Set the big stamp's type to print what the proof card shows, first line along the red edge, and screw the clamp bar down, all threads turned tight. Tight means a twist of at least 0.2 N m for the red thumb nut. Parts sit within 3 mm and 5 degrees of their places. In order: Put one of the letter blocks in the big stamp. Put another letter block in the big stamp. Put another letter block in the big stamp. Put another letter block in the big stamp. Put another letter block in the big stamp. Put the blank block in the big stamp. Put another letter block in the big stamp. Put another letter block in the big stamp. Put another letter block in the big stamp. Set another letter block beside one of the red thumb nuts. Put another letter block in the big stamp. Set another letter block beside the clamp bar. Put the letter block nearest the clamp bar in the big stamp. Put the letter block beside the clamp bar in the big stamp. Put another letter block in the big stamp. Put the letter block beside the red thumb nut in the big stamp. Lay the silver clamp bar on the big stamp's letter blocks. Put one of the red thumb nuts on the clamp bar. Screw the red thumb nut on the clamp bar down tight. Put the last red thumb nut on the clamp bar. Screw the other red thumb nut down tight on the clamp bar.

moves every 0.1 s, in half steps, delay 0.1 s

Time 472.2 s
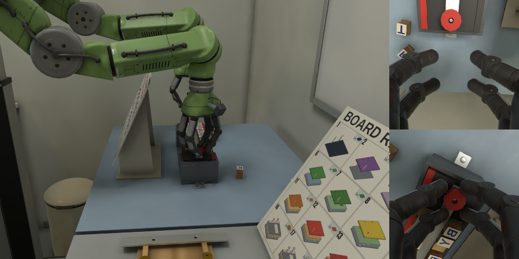C521 R505588440500600499431499427013t519486646i518514647m482514647r482486646e431525417 L495579512499600500401499485033t519524646i518475647m482476646r482524647e418514509

R498498500502384500500
R498500498502384500500
R498498498500384498500
R498500500500384498500
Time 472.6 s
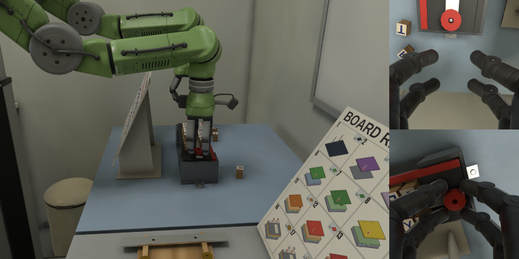C521 R505588439500600500507500400013t519486646i518514647m482514647r482486646e431524417 L495579512499600500401499485033t519524646i518475647m482476646r482524647e418514509

R498500500500386500500
R498502500500394500500
R498502500500432500500
R498500500500472500500
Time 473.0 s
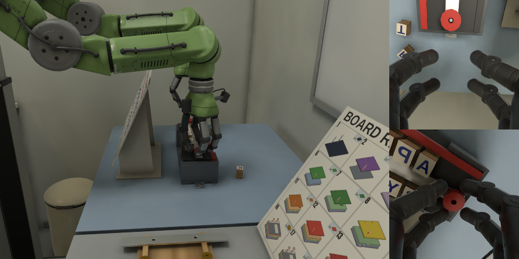C521 R505588440500600500575500434013t519486646i518514647m482514647r482486646e431522417 L495579512499600500401499485033t519524646i518475647m482476646r482524647e418514509

hold
hold
Rt500503500i500497500m500497500r500502500
Rt500505500i500495500m500495500r500504500
Ri500495500m500495500r500504500
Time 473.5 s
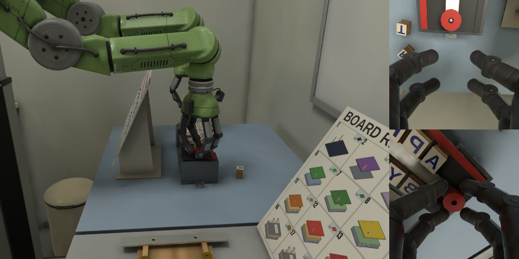C521 R505588440500600500578500438011t519487646i518514647m482514647r482486646e431522417 L495579512499600500401499485033t519524646i518475647m482476646r482524647e418514509

Rt500505500i500495500m500495500r500504500
Rt500505500i500495500m500495500r500505500
Rt500505500i500495500m500495500
R498498498500508500500m500499500r500505500
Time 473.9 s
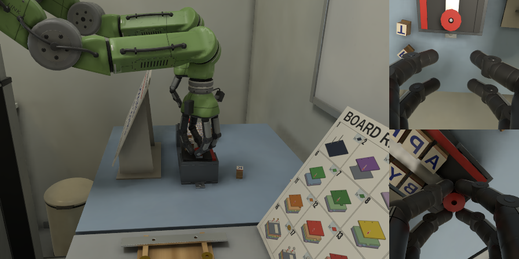C521 R505588440500600500578500438000t519494647i518508647m482508647r482491647e431522417 L495579512499600500401499485033t519524646i518475647m482476646r482524647e418514509

R498500500500546500500t500502499i500495498m500495498r500504499
R500500500500588500500t500505497i500492496m500492496r500507497
R500498500500610500500t499506496i500491495m500490495r500507495
R498498500500614500500t499509496i500488494m500488494r500510495
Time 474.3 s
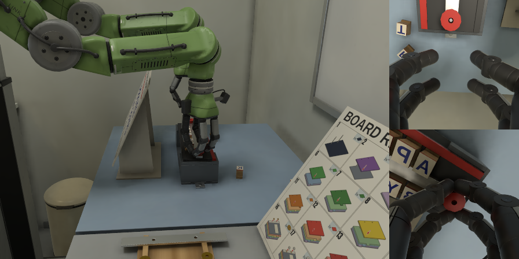C521 R505589439500600500546500411000t519494647i518506647m482507647r482494646e431523417 L495579512499600500401499485033t519524646i518475647m482476646r482524647e418514509

R498498500500616498500i500488494m500487494r500511495
R498498500500616498500t500510496i500487494m500486494r500512495
R498498500500616500500t500510495i500486493m500485493
R498498500500616500500r500512494
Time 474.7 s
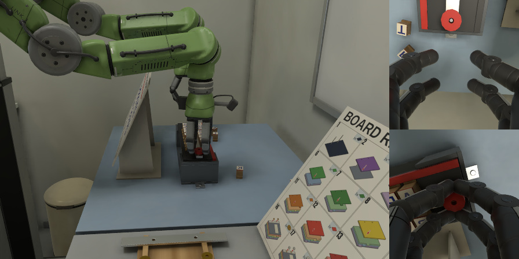C521 R505589439500600500476500403000t519494647i518506646m482506646r482495646e431525417 L495579512499600500401499485033t519524646i518475647m482476646r482524647e418514509

R500498500500614500500
R498498500500614500500
R498498500500616500500
R498498500500616500500
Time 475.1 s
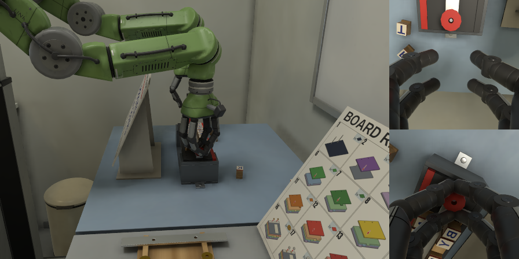C521 R505589439500600500408500462000t519495646i518506646m482506646r482495646e431527417 L495579512499600500401499485033t519524646i518475647m482476646r482524647e418514509

R498498500500616500500
R498498500500616500500
R498498500500616500500
R498498500500616500500
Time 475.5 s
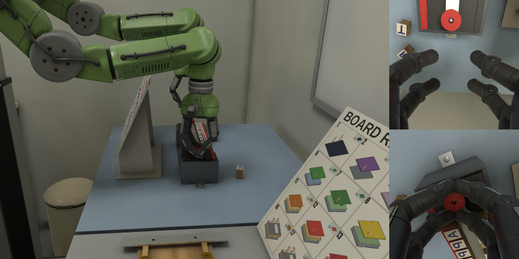C521 R505589440500600500409500542000t519495646i518506646m482506646r482495646e431529417 L495579512499600500401499485033t519524646i518475647m482476646r482524647e418514509

R498498500500616500500
R498498500500616500500
R498496500500616500500
R498496500500616500500
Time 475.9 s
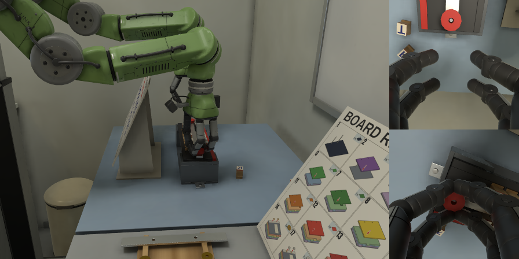C521 R505589440500600500461500592000t519495646i518506646m482506646r482495646e431530417 L495579512499600500401499485033t519524646i518475647m482476646r482524647e418514509

R498498500500614500500
R500498500500614500500
R498496500500616500500
R498496500500616500500
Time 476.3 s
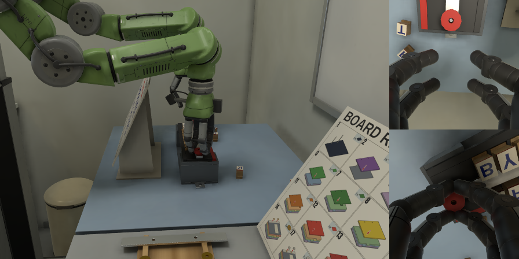C521 R505589440500600500541500591000t519495646i518506646m482506646r482495646e431531417 L495579512499600500401499485033t519524646i518475647m482476646r482524647e418514509

R498498500500616500500
R498498500500616500500
R498498500500616498500
R498498500500608498500
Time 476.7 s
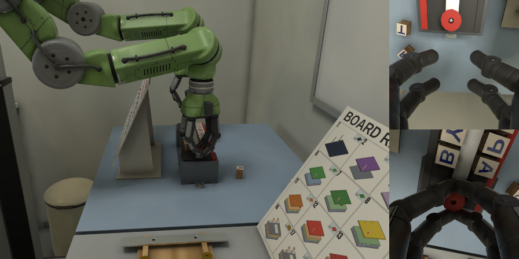C521 R505589439500600500598500521000t519495646i518506646m482506646r482495646e431532417 L495579512499600500401499485033t519524646i518475647m482476646r482524647e418514509

R498498500500570500500
hold
R498498500500504500500t500508497i500488495m500488495r500510496
Ri500490496m500490496r500508497
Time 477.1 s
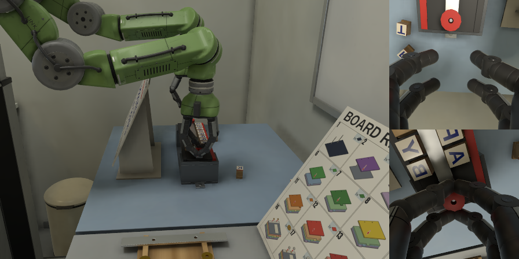C521 R505589439500600500598500480000t519495646i518506646m482506646r482495646e431532417 L495579512499600500401499485033t519524646i518475647m482476646r482524647e418514509

R498496500500492500500t500507497
R498498500500454500500t500503498i500494497m500494497r500504497
R498498500500412500500t500496499i500502499m500502499r500497499
R498496500500390500500t499491500i500507500m500508500r500493500
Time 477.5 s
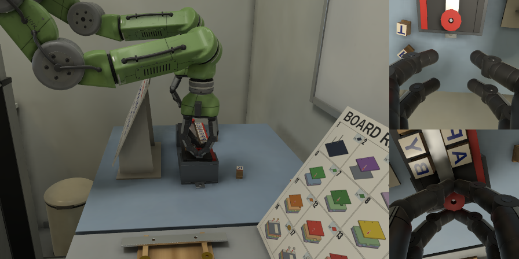C521 R505589439500600500600500501000t519494646i518506647m482506646r482493646e431532417 L495579512499600500401499485033t519524646i518475647m482476646r482524647e418514509

R498496500500384500500i500508500m500509500r500493501
R498496500500384500500
R498498500500384500500
R498498500500384500500r500499500
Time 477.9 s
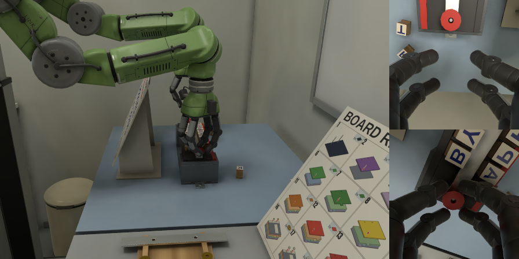C521 R505588440500600500567500574012t518486647i518514646m482514646r482486647e431531417 L495579512499600500401499485033t519524646i518475647m482476646r482524647e418514509

R498498500500384500500
R498498500500384500500
R498500498500384500500
R498500498500386500500
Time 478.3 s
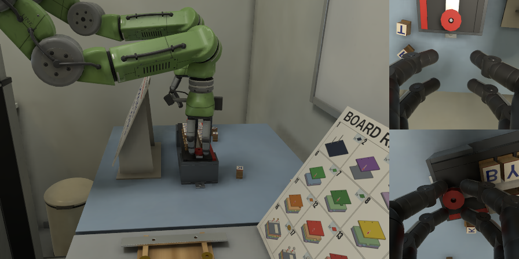C521 R505588440500600500490500599013t518486647i518515647m482515646r482486647e431530417 L495579512499600500401499485033t519524646i518475647m482476646r482524647e418514509

R498498500500386500500
R498498500500384500500
R498500500500384500500
R498498500500386500500
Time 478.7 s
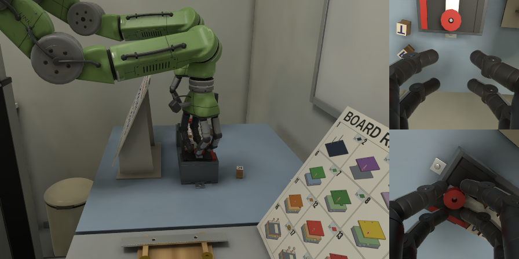C521 R505588439500600500420500560013t518486647i518515647m482515646r482486647e431529417 L495579512499600500401499485033t519524646i518475647m482476646r482524647e418514509

R498498500500384500500
R498498500500384500500
R498500500500384500500
R498498500500384500500
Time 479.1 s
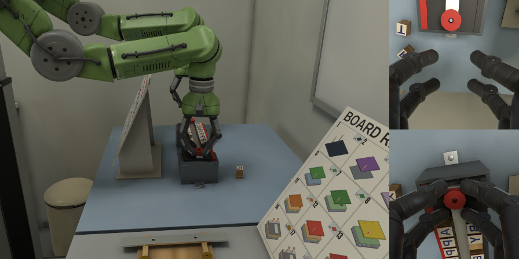C521 R505588440499600500402499481013t518486647i518515647m482515646r482486647e431527417 L495579512499600500401499485033t519524646i518475647m482476646r482524647e418514509

R498498500500386500500
R498498500500386500500
R498500498500384500500
R498498498502384500500
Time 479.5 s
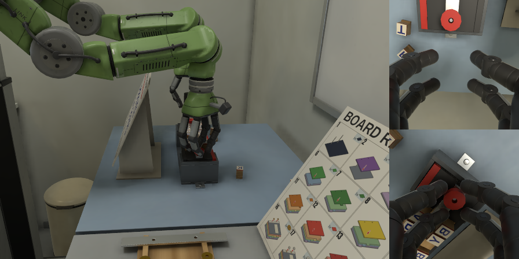C521 R505588440500600499448499415013t518486647i518515647m482515646r482486647e431525417 L495579512499600500401499485033t519524646i518475647m482476646r482524647e418514509

R498498500502386500500
R498500500500386500500
R498500500500384498500
R498500500500384500500
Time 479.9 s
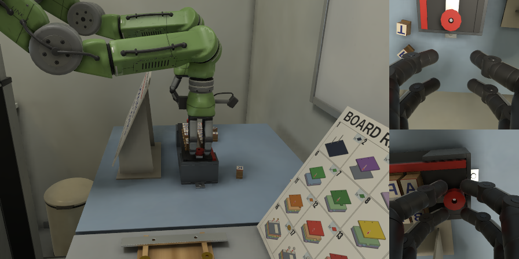C521 R505588440500600500517500401013t518486647i518515647m482515646r482486647e431524417 L495579512499600500401499485033t519524646i518475647m482476646r482524647e418514509

R498502500500392500500
R498502500502430500500
hold
R498500498500496500500
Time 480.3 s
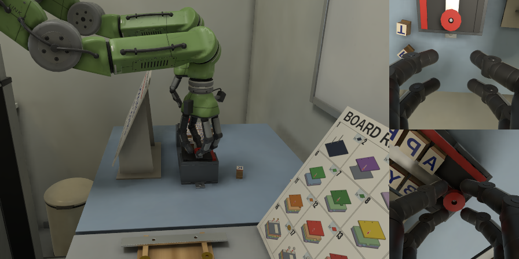C521 R505588440500600500577500436013t518486647i518515647m482515646r482486647e431523417 L495579512499600500401499485033t519524646i518475647m482476646r482524647e418514509

hold
Rt500503500i500497500m500498500r500503500
R498498500t500505500i500495500m500496500r500505500
Rt500505500m500496500r500505500
Rt500505500i500495500m500496500r500505500
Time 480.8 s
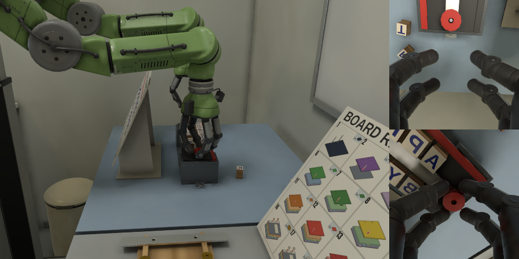C521 R505589439500600500578500438008t518488647i518512647m482513646r482488647e431523417 L495579512499600500401499485033t519524646i518475647m482476646r482524647e418514509

Rt500505500i500495500m500495500r500505500
Rt500504500i500495500r500505500
Rt501500500i500496500m500495500
Rt500502499i500497499m500498499r500503499
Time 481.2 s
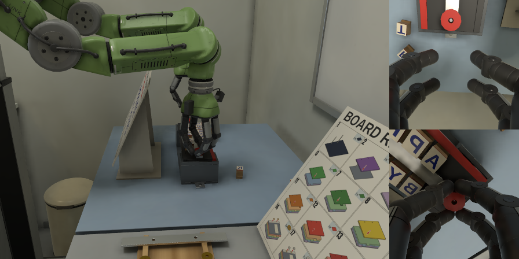C521 R505588440500600500578500438000t518493647i518507647m482508647r482493647e431523417 L495579512499600500401499485033t519524646i518475647m482476646r482524647e418514509

Rt500506497i500493496m500494497r500508496
Ri500492496m500493497
R498498500500508500500i500494497m500494498
R498498500500546500500i500493497m500493497r500508497
R500498500500588500500t500507497i500491496m500492496r500509496
R500498500500610500500t500508497m500491496
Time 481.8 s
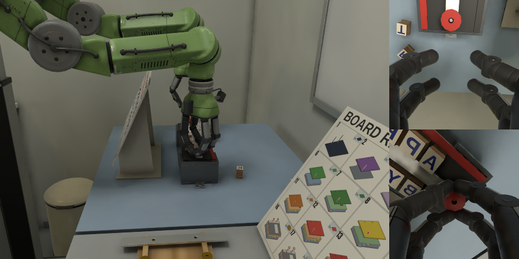C521 R505589440500600500563500422000t518494647i518506646m482507646r482495646e431523417 L495579512499600500401499485033t519524646i518475647m482476646r482524647e418514509

R498498500500614500500t500509496i500489495m500490495r500511495
R498498500500616500500i500488494m500488495r500512494
R498498500500616500500t500509495m500488494
R498498500498616500500t500510495i500487493r500512493
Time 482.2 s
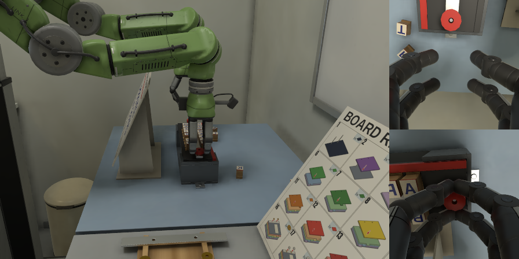C521 R505589440500600500497500400000t518494647i518506646m482507646r482495646e431525417 L495579512499600500401499485033t519524646i518475647m482476646r482524647e418514509

R498498500498616500500i500487494r500512494
R498498500500616500500
R498498500500616498500
R498498500500616500500
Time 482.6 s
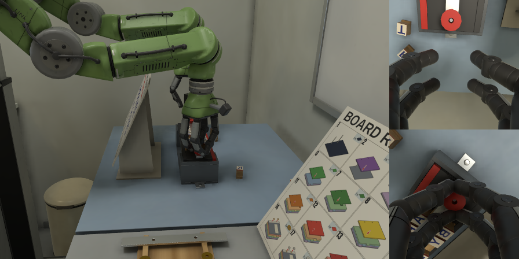C521 R505589440500600500417500444000t519494646i518506646m482507646r482496646e431527417 L495579512499600500401499485033t519524646i518475647m482476646r482524647e418514509

R498498500500616500500
R498498500500616500500
R498498500500614500500
R498498500500614500500
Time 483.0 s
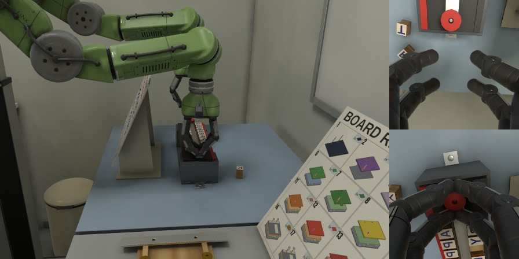C521 R505589439500600500403500523000t519494646i518506646m482507646r482496646e431529417 L495579512499600500401499485033t519524646i518475647m482476646r482524647e418514509

R498498500500616500500
R498498500500616500500
R498498500500616500500
R498498500500616500500
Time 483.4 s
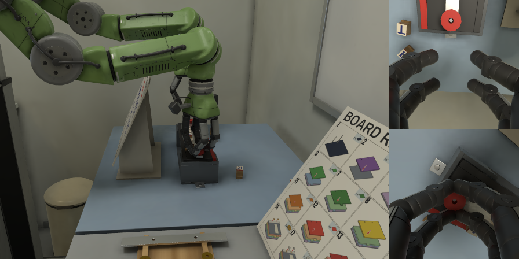C521 R505589439500600500451500587000t519494646i518506646m482507646r482496646e431530417 L495579512499600500401499485033t519524646i518475647m482476646r482524647e418514509

R498498500500616500500
R498498500500614500500
R498498500500616500500
R498498500500616500500
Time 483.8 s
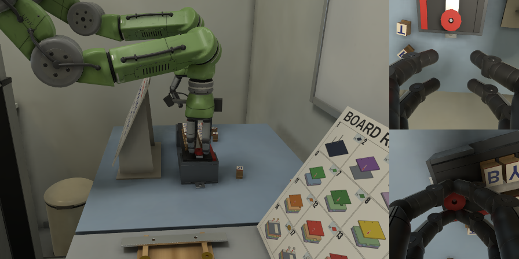C521 R505589439500600500521500598000t519494646i518506646m482507646r482496646e431531417 L495579512499600500401499485033t519524646i518475647m482476646r482524647e418514509

R500496500500616500500
R498498500500616500500
R498498500500616500500
R498498500500614500500
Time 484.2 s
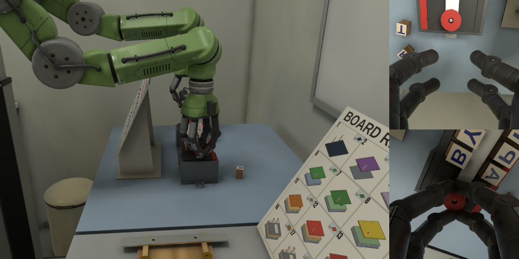C521 R505589439500600500591500540000t519494646i518506646m482507646r482496646e431532417 L495579512499600500401499485033t519524646i518475647m482476646r482524647e418514509

R498498500500608498500
R498496500500570498500
hold
R498498500500504500500t500508496i500489495m500489495r500510495
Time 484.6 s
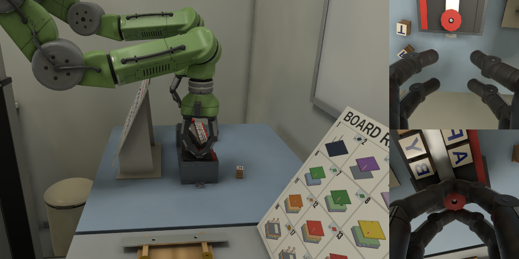C521 R505589440500600500598500480000t519494646i518506646m482507646r482496646e431532417 L495579512499600500401499485033t519524646i518475647m482476646r482524647e418514509

Rt500507497i500491496m500492496r500508496
hold
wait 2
R498498500500454500500t500506498i500493497m500492497r500507497
R498498500500408500500t500500499i500499499m500498499r500500499
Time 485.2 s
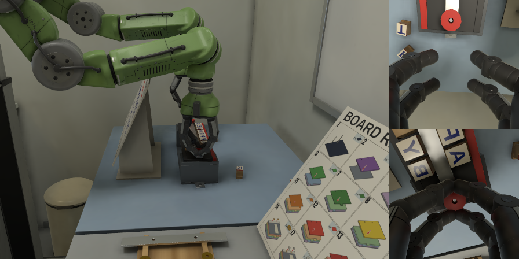C521 R505588440500600500600500491000t519494647i518506646m482507646r482495646e431532417 L495579512499600500401499485033t519524646i518475647m482476646r482524647e418514509

R498496500500386500500t500494500i500506500m500505500r500493500
R498494500500386500500t500492500i500508500m500507501r500491500
R498496500500384500500t500493500m500507501
R498498500500384500500
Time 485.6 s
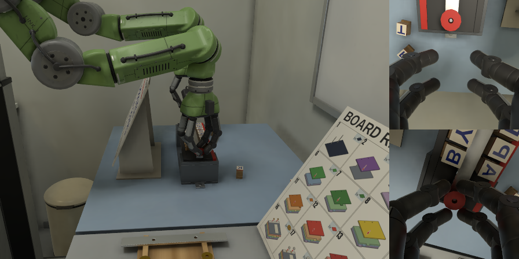C521 R505588440500600500574500567010t519487647i518513646m482513646r482487646e431531417 L495579512499600500401499485033t519524646i518475647m482476646r482524647e418514509

R498500498500384500500
R498500498500386500500
R498498500500386500500
R498498500500384500500
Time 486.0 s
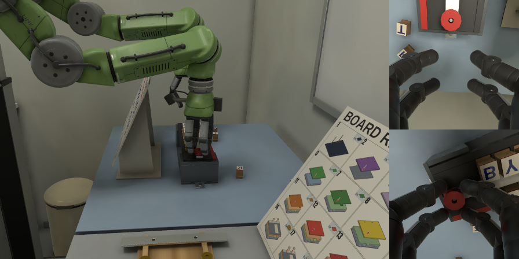C521 R505588440500600500501500600013t519485646i518514647m482515647r482486646e431530417 L495579512499600500401499485033t519524646i518475647m482476646r482524647e418514509

R498500500500384500500
R498500500500384500500
R500498500500384500500
R498498500500384500500
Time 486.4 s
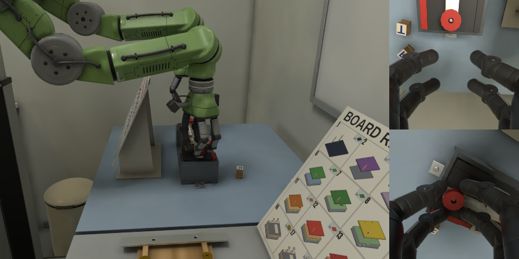C521 R505588440500600500427500568013t519485646i518514647m482515647r482486646e431529417 L495579512499600500401499485033t519524646i518475647m482476646r482524647e418514509

R498498500500386500500
R498498500500386498500
R498498500500384498500
R498500500500384500500
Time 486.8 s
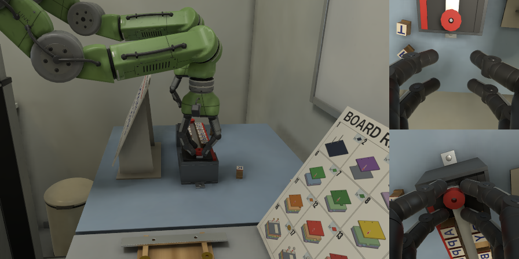C521 R505588440500600500400500492013t519485646i518514647m482515647r482486646e431528417 L495579512499600500401499485033t519524646i518475647m482476646r482524647e418514509

R498498498500384500500
R498498498500386500500
R498498500500386500500
R498500500500384500500
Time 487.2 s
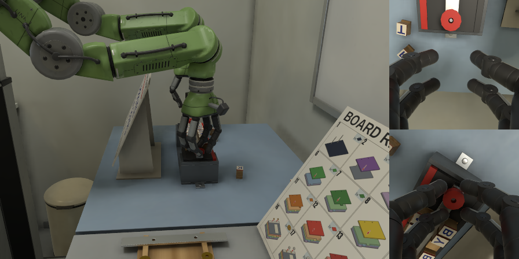C521 R505588439500600500438499421013t519485646i518514647m482515647r482486646e431526417 L495579512499600500401499485033t519524646i518475647m482476646r482524647e418514509

R498500500500384498500
R498498500500386498500
R498500500500386500500
R498502500500392500500
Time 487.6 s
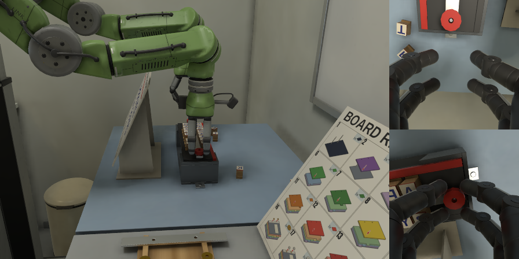C521 R505588440500600500517499401013t519485646i518514647m482515647r482486646e431525417 L495579512499600500401499485033t519524646i518475647m482476646r482524647e418514509

R498502500500430500500e502486500 Le502502500
hold
hold
R498500498500500500500
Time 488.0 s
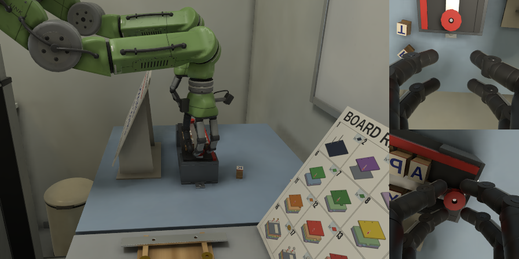C521 R505589440500600500546499411013t519485646i518514647m482515647r482486646e431523417 L495579512499600500401499485033t519524646i518475647m482476646r482524647e418514509

hold
hold
R498498500t500502500i500497500m500497500r500502500
Rt500504500i500495500m500495500r500504500
Rt500504500i500495500m500495500r500504500
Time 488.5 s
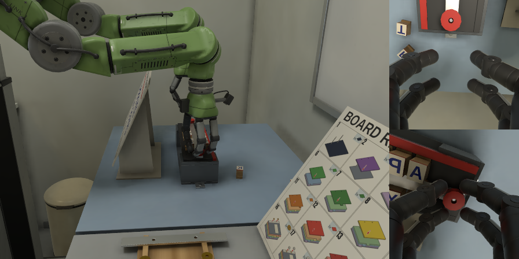C521 R505588439500600500546499411011t519487646i518513647m482514647r482486646e431523417 L495579512499600500401499485033t519524646i518475647m482476646r482524647e418514509

Rt500504500i500495500m500495500r500504500
Rt500504500i500495500m500495500r500504500
Rt500504500i500495500m500495500r500504500
R498498500500508500500t500504500i500499500m500496500r500505500
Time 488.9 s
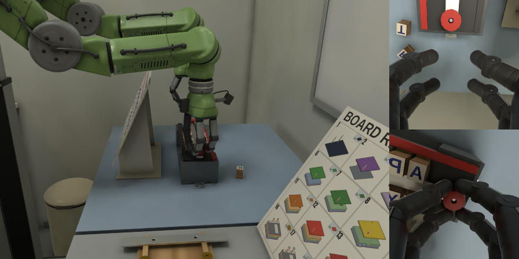C521 R505588439500600500546499411001t519492646i518508647m482508647r482491647e431523417 L495579512499600500401499485033t519524646i518475647m482476646r482524647e418514509

R498498500500550500500t500502499i500496498m500496498r500503499
R498500500500594500500t500505498i500490496m500491496r500508497
R498500500500618500500t500509496i500485493m500486493r500513494
R498498500500624500500i500485493m500485493r500514493
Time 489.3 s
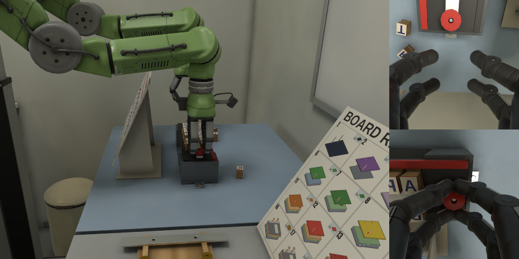C521 R505589439500600499503499400000t519493646i518505646m482506647r482493646e431524417 L495579512499600500401499485033t519524646i518475647m482476646r482524647e418514509

R498498500500624500500r500513494
R498498500500624498500
R498498500500624498500
R498498500500624500500
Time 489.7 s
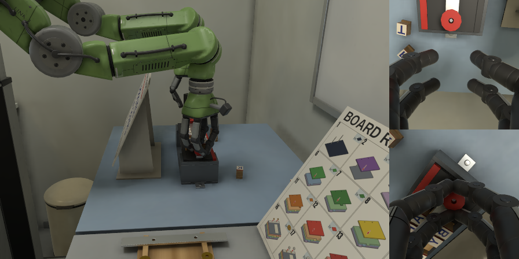C521 R505588440500600500418500443000t519493646i518505646m482506646r482494646e431526417 L495579512499600500401499485033t519524646i518475647m482476646r482524647e418514509

R498498500500624500500
R498498500500624500500
R498498500500624500500
R498498500500624500500
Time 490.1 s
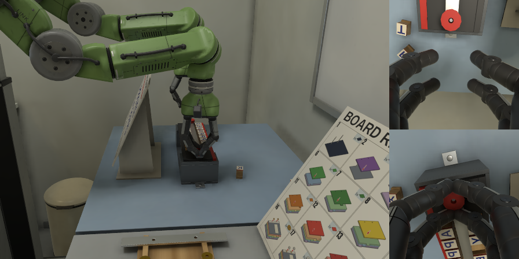C521 R505588440500600500402500518000t519493646i518505646m482506646r482494646e431527417 L495579512499600500401499485033t519524646i518475647m482476646r482524647e418514509

R498498500500624500500
R498498500500624500500
R498498498500624500500
R498500498500624500500
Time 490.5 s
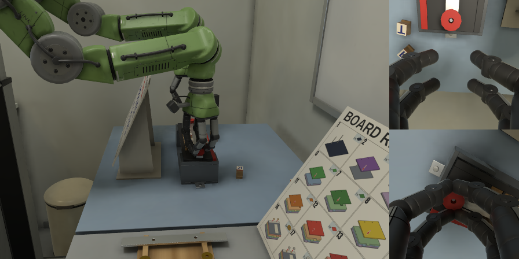C521 R505588440500600500462500592000t519493646i518505646m482506647r482494646e431529417 L495579512499600500401499485033t519524646i518475647m482476646r482524647e418514509

R498498500500624500500
R498498500500624500500
R498498500500624500500
R498498498500624500500
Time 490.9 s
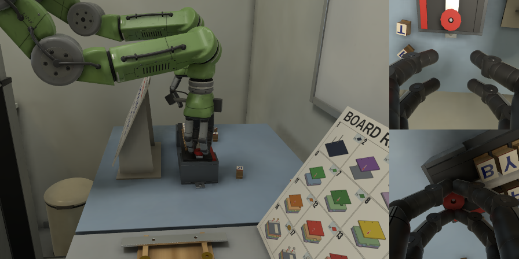C521 R505588440500600500538500593000t519493647i518505646m482506647r482494646e431530417 L495579512499600500401499485033t519524646i518475647m482476646r482524647e418514509

R498498498500624500500
R498498500500624500500
R498498500500624498500
R498498500500616498500
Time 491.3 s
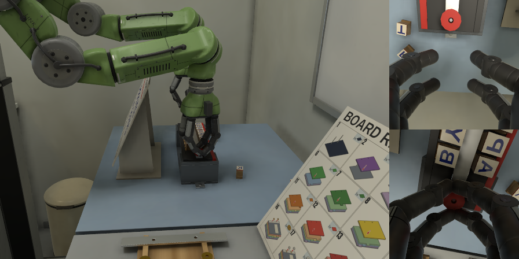C521 R505588439500600500598500518000t519493647i518504646m482506647r482495646e431531417 L495579512499600500401499485033t519524646i518475647m482476646r482524647e418514509

R496500500500574500500
R498500500500530500500
Ri500491496m500489495r500509496
Rt499506497i500493497m500491496r500507497
